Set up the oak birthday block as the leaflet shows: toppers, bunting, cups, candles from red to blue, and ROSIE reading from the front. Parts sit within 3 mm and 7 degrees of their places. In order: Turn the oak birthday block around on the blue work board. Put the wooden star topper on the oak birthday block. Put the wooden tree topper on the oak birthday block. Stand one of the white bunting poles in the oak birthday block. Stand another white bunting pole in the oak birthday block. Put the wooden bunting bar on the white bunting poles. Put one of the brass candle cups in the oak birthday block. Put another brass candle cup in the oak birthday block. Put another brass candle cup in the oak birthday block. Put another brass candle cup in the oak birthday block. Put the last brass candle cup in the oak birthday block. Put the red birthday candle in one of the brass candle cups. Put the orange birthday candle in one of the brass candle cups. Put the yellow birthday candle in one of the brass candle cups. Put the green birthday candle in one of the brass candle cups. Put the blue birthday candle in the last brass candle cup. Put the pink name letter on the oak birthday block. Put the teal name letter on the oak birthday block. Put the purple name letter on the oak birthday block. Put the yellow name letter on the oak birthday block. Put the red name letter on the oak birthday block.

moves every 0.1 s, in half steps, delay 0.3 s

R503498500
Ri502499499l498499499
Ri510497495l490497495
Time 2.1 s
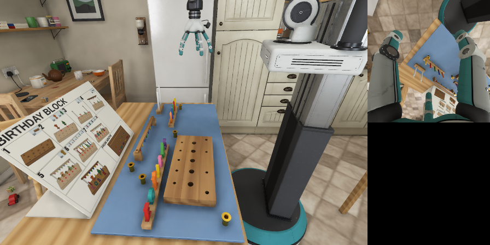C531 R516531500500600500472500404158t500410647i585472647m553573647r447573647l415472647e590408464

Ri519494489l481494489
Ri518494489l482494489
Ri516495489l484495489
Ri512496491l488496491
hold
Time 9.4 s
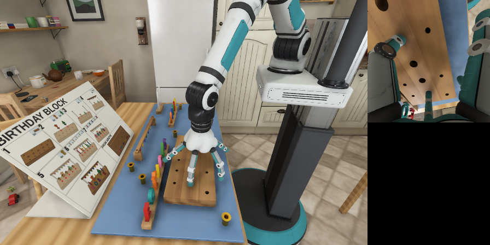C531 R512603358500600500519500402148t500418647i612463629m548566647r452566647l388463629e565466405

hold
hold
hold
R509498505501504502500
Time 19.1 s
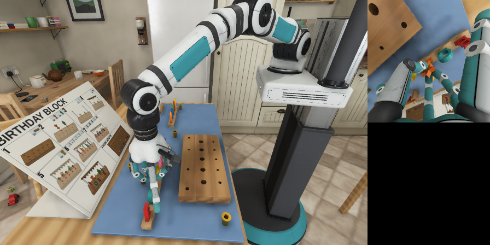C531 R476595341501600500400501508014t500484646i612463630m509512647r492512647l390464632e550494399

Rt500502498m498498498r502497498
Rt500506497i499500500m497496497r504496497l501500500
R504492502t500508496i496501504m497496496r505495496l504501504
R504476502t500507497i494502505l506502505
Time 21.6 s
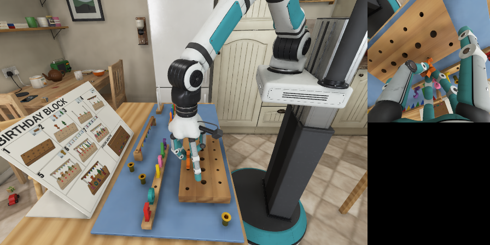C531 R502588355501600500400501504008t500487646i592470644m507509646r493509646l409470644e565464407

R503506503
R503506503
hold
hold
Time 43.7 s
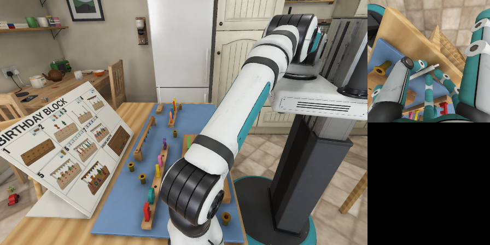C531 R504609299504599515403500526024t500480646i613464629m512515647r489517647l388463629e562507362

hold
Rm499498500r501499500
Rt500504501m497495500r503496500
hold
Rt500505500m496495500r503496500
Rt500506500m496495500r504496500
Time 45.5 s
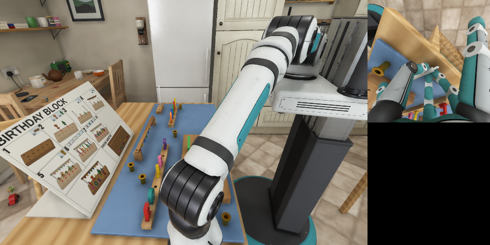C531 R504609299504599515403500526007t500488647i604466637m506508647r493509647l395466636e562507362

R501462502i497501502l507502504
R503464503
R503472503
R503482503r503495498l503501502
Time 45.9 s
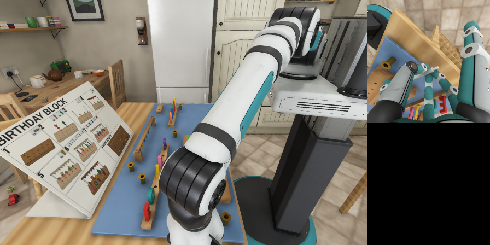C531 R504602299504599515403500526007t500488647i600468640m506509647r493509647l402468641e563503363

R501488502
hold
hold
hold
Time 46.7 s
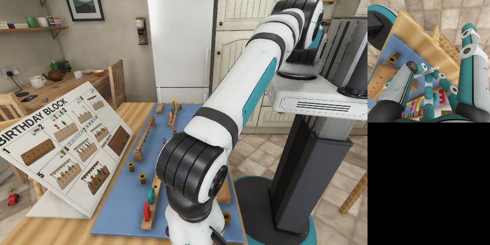C531 R504597299504599515403500525007t500488647i597469642m506509647r493509647l409470644e563500363

R523470512463482505500
R526476513457478507500
R524482514457478507500
R520490512465484508500
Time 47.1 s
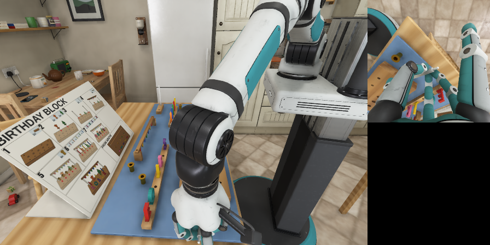C531 R507592299501600497401502517007t500488647i597469642m506509647r493509647l409470645e566484368

R512502508477490506500
R508514504487494503500
R504518505
R502510512
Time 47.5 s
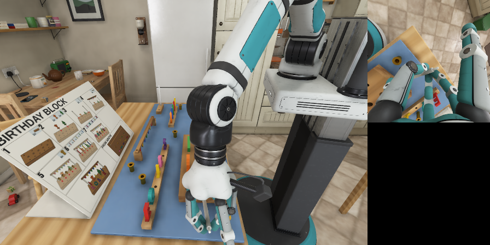C531 R511589301498595469400499503007t500488647i597469642m506509647r493509647l409470645e569468378

R503498516
R504486517504500499500
R504480515507500499500
R503478513508500501500
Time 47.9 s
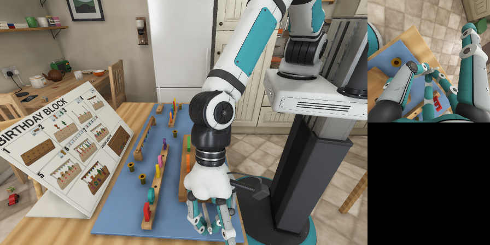C531 R511592302498594466400498501007t500488647i597469642m506509647r493509647l409470645e568468379

R501476514508500501500
R503476516507500499500
R503478516507500499500t500502499m497497498r504497497l499500499
R504480517510500500500
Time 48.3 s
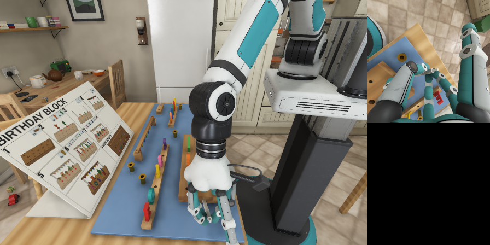C531 R512588305498595470400498501006t500489646i597469642m506508647r493509647l409470645e570465381

R504480517508500501500t500497502i516495487m499501501r502500500l479493485
R502482519507500499500t500500502m496498503r504498502
R502484519507500499500t500501502
R504484520507500499500t500503501m495497501r505496501
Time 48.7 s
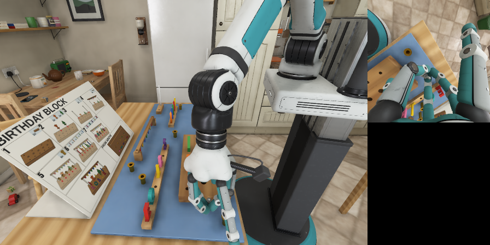C531 R512584309498597476400499501000t500493644i597469642m506505645r493506646l408470644e571463382

R504484520507500499500t500503500
R503484523509500498500t500503498i499500501m494495497r507494497
R505486522510500500500t500506496i496501504m492492496r509491496l504502503
R505488522508500501500i494502505l506502505
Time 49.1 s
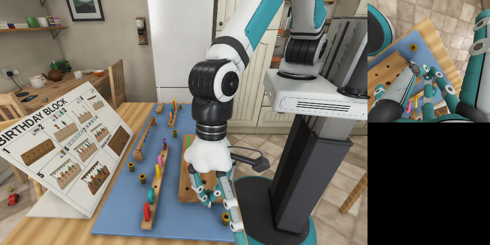C531 R512581313499598481400499501000t500492647i612464629m506505650r493506650l388463630e572461384

R503488523507500499500i494502505l506502505
R503488523507500499500i494502505l506502505
R503490523507500499500i494502505r508494496l506502505
R503492523508500501500i494502504l506502504
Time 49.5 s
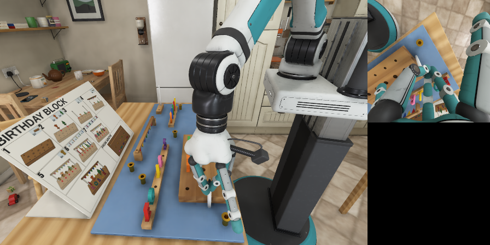C531 R513579318499599487400499501000t500493646i608465633m506503650r494503650l392465633e573459385

R503492523508500501500t500506497i494502504l506502504
R503492523507500499500i494502504l506502504
R502494519i493502504l506502504
R503498510503500500500i494502504l505502503
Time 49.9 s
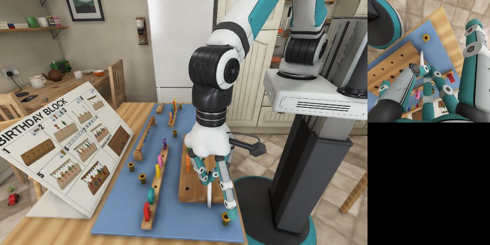C531 R513577323499600493400499501000t500493646i601467639m506503650r494503650l399467639e574457386

hold
Ri497501502
Rt500504498i500500499m493496497r506497497
Ri503499498l497499498
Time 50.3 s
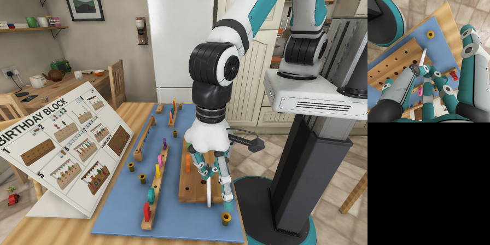C531 R513576326499600496400499501000t500493647i594469643m506503650r494503650l406469643e575457387

Rt500503498i506498496m494496497l495498497
Ri507498496l494498496
Rl495498497
Rm494497497
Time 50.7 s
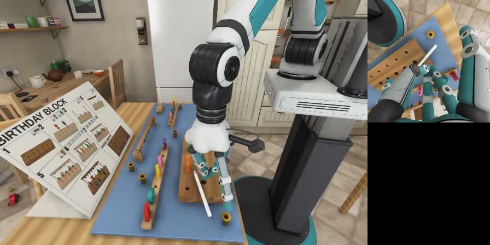C531 R513576326499600496400499501000t500492647i594469643m506503650r494502650l405469643e575457387

Ri502499499r505498498
Rt500504497m495497497l499500499
Rt500503497
Rt500501499i501500499m496499498r503501499l499500499
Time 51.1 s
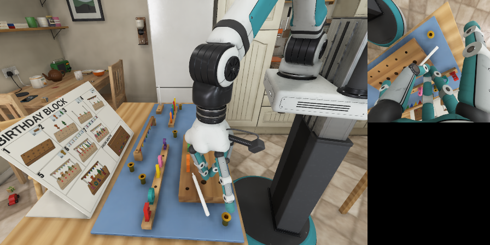C531 R513576326499600496400499501000t500492647i600468639m507503650r494502649l400467639e575457387

Rt500484505i503499498m507513505r493516505l496499498
Rt500456509i507498494m527540508r473542508l493498495
Rt500435504i510497492m539558501r458563501l491497492
Rt500441497i509497493m540557492r457560494l495498495
Rt500460492m525537489r470542489l492497492
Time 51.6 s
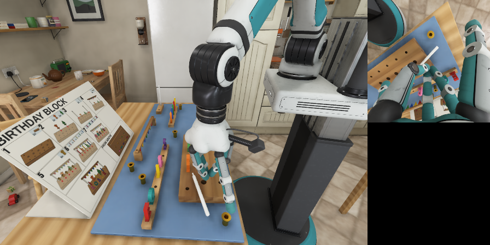C531 R513576326499600496400499501002t500488648i602467638m508505650r494503650l398467638e575457387

Rt500480494m513519492r486520492
Rt500490496m507510494r493511494
Rm505508495r495508495
Rt500499499r495507495l496499496
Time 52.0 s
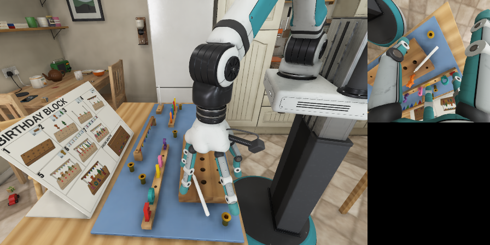C531 R513576326499600496400499501141t500419650i612464630m547562653r455562653l393465635e575457387

Rt500508500m501504496r498503496l497499497
R503494503t500512500m499500496r501499496
R504494505t500513500m496495497r503495497
R508496506t500510500m496495497r503495497
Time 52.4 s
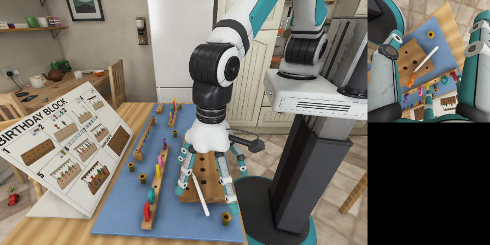C531 R513576326499600496400499501158t500409646i611464631m550568651r450569650l390464632e575457387

R510498510t500507500m496494499r504494499
R513498513t500505500m495494499r505493499
R514500517t500504500m495492500r506492500
R514502517t500505500m494491500r506492500
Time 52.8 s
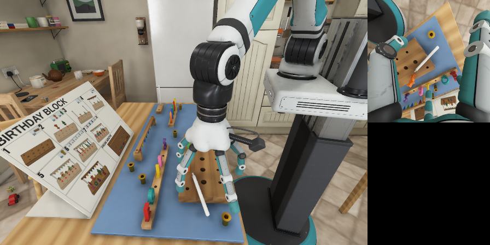C531 R514576326499600496400499501141t500424647i611464631m547564647r453565647l391464632e575456388

R511504514t500506500m494491500r506491500
R503504510t500506500m493491500r507491500
R498504507t500506500m493491500r507491500
R491502502t500506500m493491500r507491500
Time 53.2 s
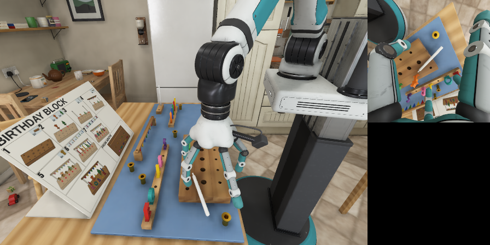C531 R516576329499600496400499501123t500430647i611464631m541556647r459556647l391464632e577454389

R485502497t500507500m493491500r507490500
R478502495500498500500t500508500m493490500r507490500
R475502495500496500500t500508500m493490496r507490496
R475502495501494502500t500509500m493490492r507490492
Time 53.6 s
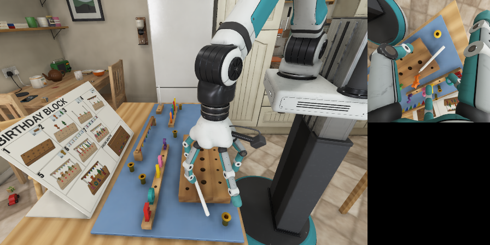C531 R515578330499600496400499501100t500438647i611464631m533545647r467545647l391464632e576454389

R479506499503494500500t500510500m493491489r507491489
R483508504503494500500t500511497m494491489r506492489
R488510507501494502500t500511493m494492493r506492493
R493512514501494502500t500511490m494491497r506491497
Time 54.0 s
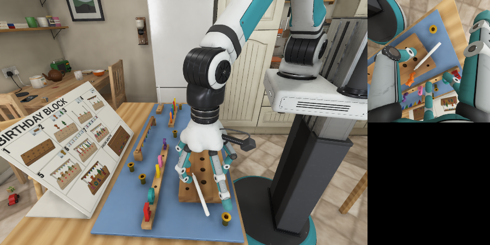C531 R510579329500600497400499498073t500448647i611464631m524533643r476533643l391464632e573458388

R500518518502494499500t500510489m496494499r504494499
R505524522502494499500t500510492m497496499r503496499
R509530521t500509496m497496500r503496500
R511532520501496502500t500508499
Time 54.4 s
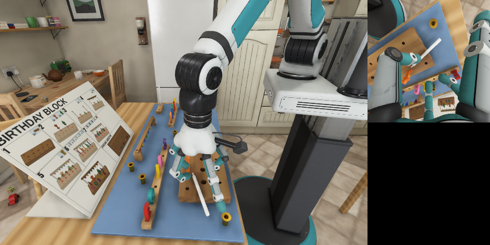C531 R506581330499600499400499494047t500462640i611464631m517523633r484523633l390464632e570460387

R508534516t500506500m498498500
R507532512t500505500
R506526508t500503499m499499499r501499499
R504522505t500501500
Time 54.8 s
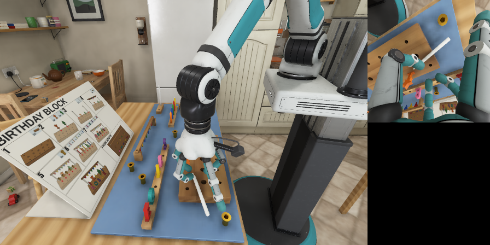C531 R507588334500600500401500490030t500474633i611464631m513517633r487518633l390464632e569461387

R503518503t500501500
R504512502
R504506502m500500501r500500501
hold
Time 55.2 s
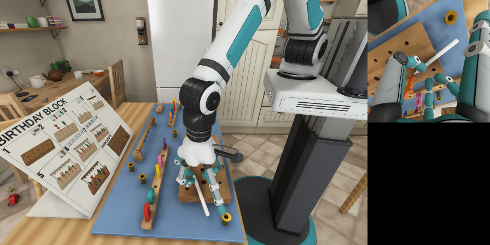C531 R508594336500600500401500489025t500479632i611464631m512516632r488516632l390464632e567464386

hold
hold
R501504502
R500510500
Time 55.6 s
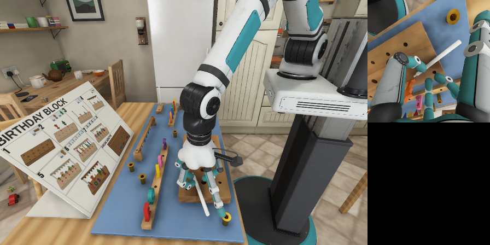C531 R508597336500600500401500489025t500479633i611464631m512516633r488516633l390464632e566465385

R501518502
R503524500
R503522500
R501516502
R501510502
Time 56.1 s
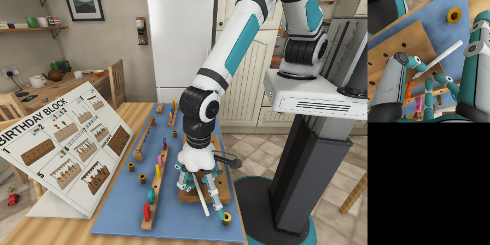C531 R508599336500600500401500490025t500479633i611464631m512516633r488516633l390464632e565466384

R501508502
hold
hold
hold
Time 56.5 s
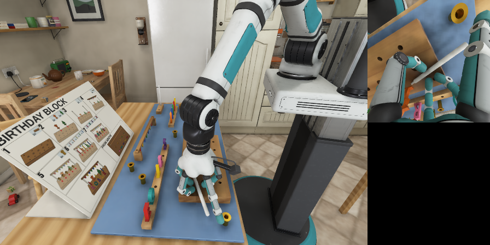C531 R508603336500600500401500490025t500479633i611464631m512516633r488516633l390464632e564469383

R504498502
R504500502
hold
R501500502
R501500502
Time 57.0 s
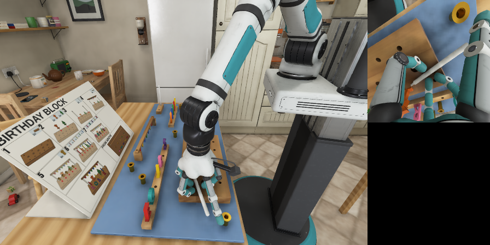C531 R508604336500600500401500490025t500479633i611464631m512516633r488516633l390464632e564469383

R503502500
Rm500501500r499501500
Rm501501500
Rr499501500
Rm501501500
hold
R501500502t500503500m498497500r502498500
Rt500505500r503497500
Rm497496500r503496500
Rt500504500m497496500r503496500
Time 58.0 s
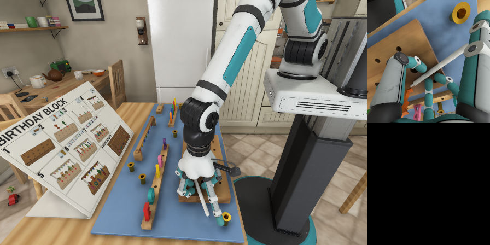C531 R508605336500600500401500489025t500480632i611464631m512517632r488516632l390464632e563469383

Rt500504501r502496501
Rt500504501m498496501r502496501
Rt500504500m498496500r503496500
R504502502t500499500m497496500r500501500
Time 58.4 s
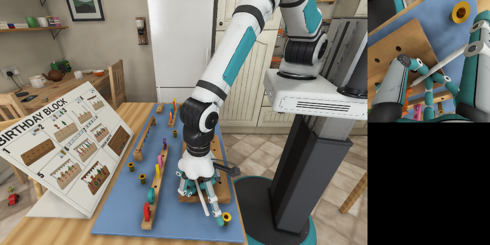C531 R508605336500600500401500490014t500485632i611464631m509512632r491512632l390464632e563469383

Rt500501499m499500499r501499499
R504502502t500503498i500500499m499499498r502498498l498500498
Rt500505498i497501503m499498498r502496498l502501501
R503500503t500504498i495502504l504501503
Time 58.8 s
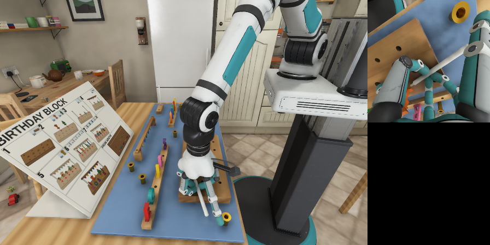C531 R508605336500600500401500490009t500487633i611464631m507509633r492511633l390464632e563469383

Ri495502504l505501504
Ri496501503m498498498l504501503
Ri494502505l504501503
hold
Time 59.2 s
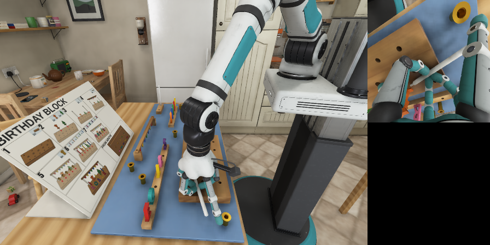C531 R508605336500600500401500490008t500488633i607466635m507509632r493510633l393465634e564469383

hold
Ri500500499l503501503
hold
hold
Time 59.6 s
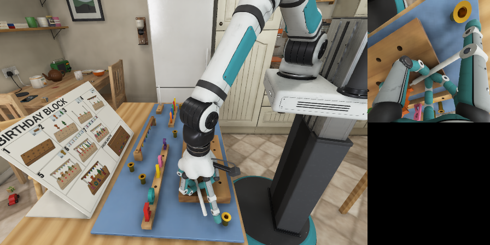C531 R508605336500600501401500490008t500488633i601467639m507510632r493510633l395466636e563470383

R503492500498500501500
R503488500
R503484500497498500500
R501480502l502501502
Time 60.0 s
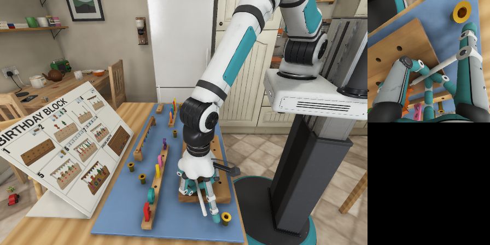C531 R508605336500600501401500490008t500488633i598468641m507510632r493510633l394465635e563470383

R501476502
R503474500
R503474500
R503472503
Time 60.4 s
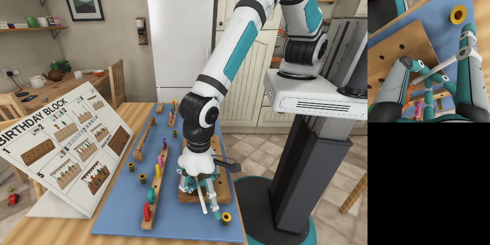C531 R508601336500600500401500489008t500488633i598468641m507510632r493510633l398467638e564468384

R503472503
R501476502
R503482500
R503486500
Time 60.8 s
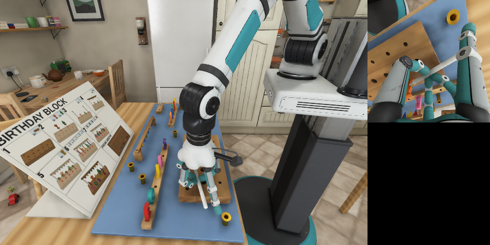C531 R508596336500600500401500489008t500488633i598468641m507510632r493510633l400468640e566465385

hold
hold
R501498502
hold
